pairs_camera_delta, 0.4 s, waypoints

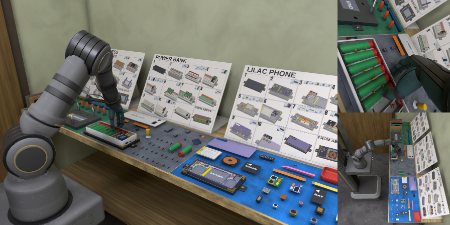R -213 59 1106, -4 98 18, 27 -17 95, 43, tips 11 10 104, 17 66 105, 4 66 105. Base. Camera 494, -2 -93 -37

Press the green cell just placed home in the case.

position x=+2 y=-15 z=-10 rotation rx=+0.4 ry=-0.4 rz=-0.4 grip=-11 thumb thumb_x=+2 thumb_y=+6 thumb_z=+1 index index_x=+0 index_y=-5 index_z=+0 middle middle_x=+0 middle_y=-5 middle_z=+0
